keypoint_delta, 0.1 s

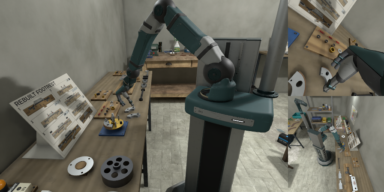R -145 457 964, 16 99 3, -88 12 47, 51, tips 11 -12 123, 21 54 125, 4 54 126. Base. Camera 508, -2 39 92, 100 4 0

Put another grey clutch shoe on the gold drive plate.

R500508500496501502504500498i500500500m500500500 B500500500
